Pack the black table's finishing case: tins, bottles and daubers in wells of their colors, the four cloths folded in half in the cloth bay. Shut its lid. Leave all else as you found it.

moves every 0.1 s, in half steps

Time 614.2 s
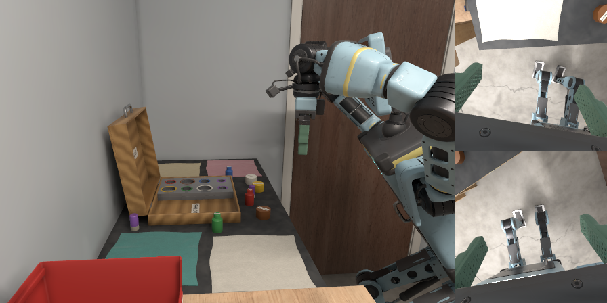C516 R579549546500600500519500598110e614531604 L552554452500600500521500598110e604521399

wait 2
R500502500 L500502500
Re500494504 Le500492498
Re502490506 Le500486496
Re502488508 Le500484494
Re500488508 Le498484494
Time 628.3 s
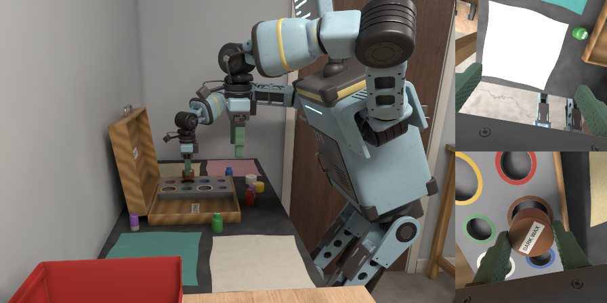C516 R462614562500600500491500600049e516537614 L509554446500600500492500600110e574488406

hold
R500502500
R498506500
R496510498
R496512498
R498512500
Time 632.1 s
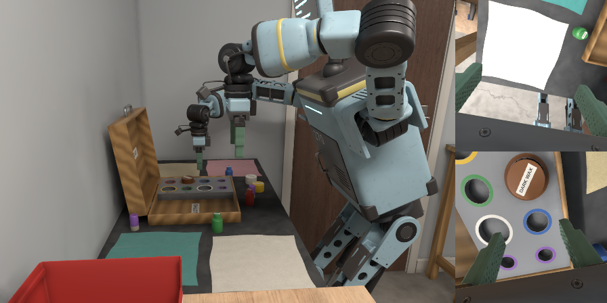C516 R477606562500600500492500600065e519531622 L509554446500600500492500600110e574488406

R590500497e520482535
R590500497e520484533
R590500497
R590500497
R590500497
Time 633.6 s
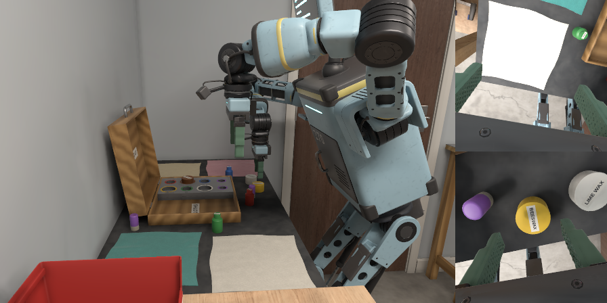C516 R535615561501600500492500600068e525531633 L509554446500600500492500600110e574488406

R500506500
hold
hold
R498508500
R498520502500498502500
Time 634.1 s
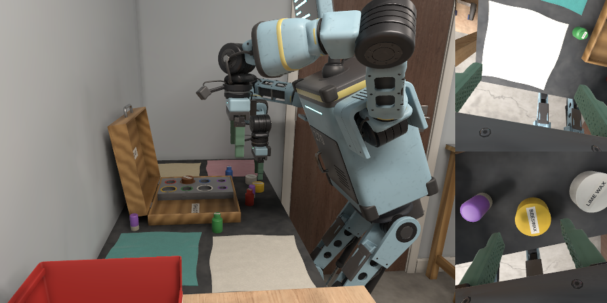C516 R534616561500600500492500600068e525532632 L509554446500600500492500600110e574489406

R500530504
R500534504
R500536502
R500532500
R500524500
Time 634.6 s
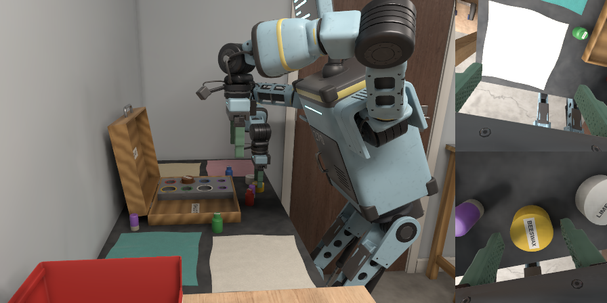C516 R534625561500600500491500600068e524538631 L509554446500600500492500600110e574489406

R500516502
R500508500
hold
R500500500
R500500500498500500496
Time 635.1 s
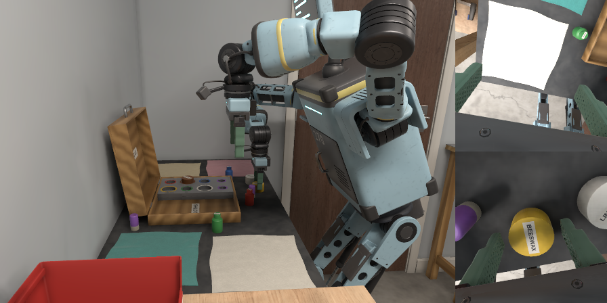C516 R534627561500600500491500600068e523539631 L509554446500600500492500600110e574489406

hold
R500500500500500500496
hold
R500500500500500500496
hold
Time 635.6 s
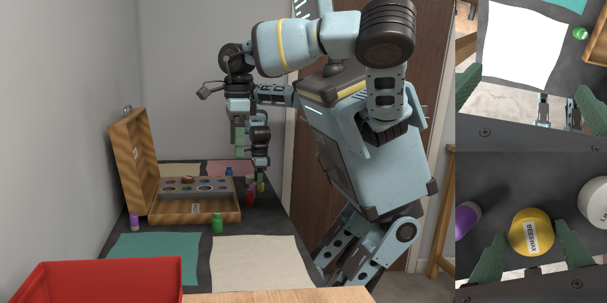C516 R534627561500600500491500600055e524539631 L509554446500600500492500600110e574489406

R500500500500500500496
hold
R500500500500500500496
hold
R500500500500500500496
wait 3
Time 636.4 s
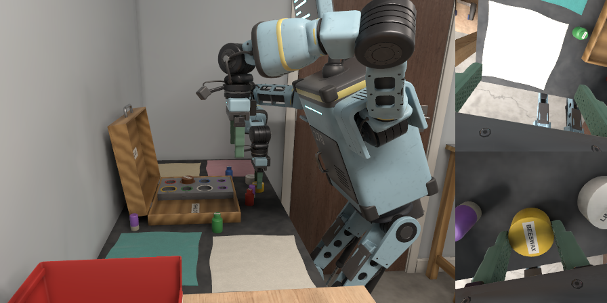C516 R534627561500600500491500600048e524539631 L509554446500600500492500600110e574489406

R500484500
R500464500
R500446500
R494436500e510452505
R474434494
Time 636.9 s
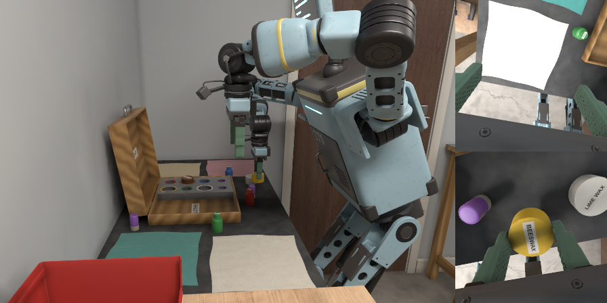C516 R533614561499600500491500600048e525532633 L509554446500600500492500600110e574488406

R451444489
R431468484
R417488483502500500500
R411498483
R411500481e484500473
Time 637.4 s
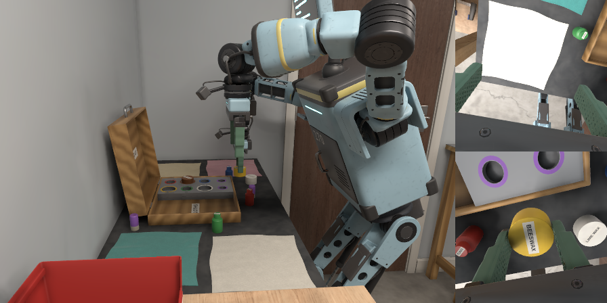C516 R513608557500600501491500600048e524528630 L509554446500600500492500600110e574488406

R413500481e482500467
R413500481e482504467
R413500483e482506465
R413500483
R413502481
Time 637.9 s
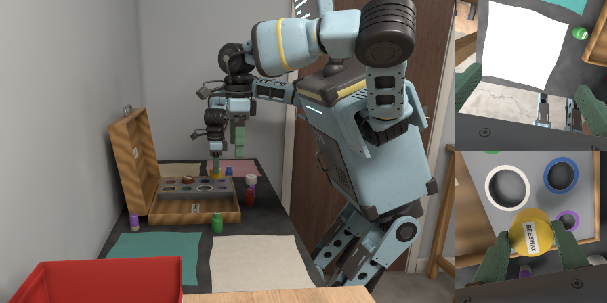C516 R491608552500600500491500600048e519529620 L509554446500600500492500600110e574488406

R413500481
R413498483
R413500483
R413500483
R413500481
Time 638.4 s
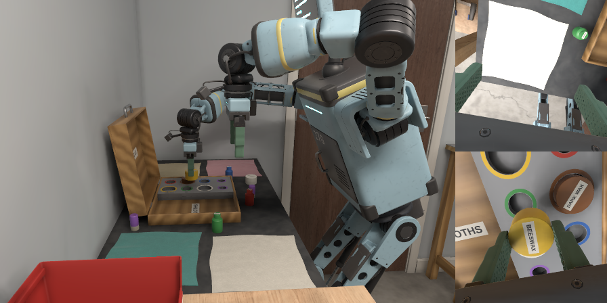C516 R467608547500600500491500600048e514534606 L509554446500600500492500600110e574488406

R415500483
R419500483
R431510486
R445522489
R466526494
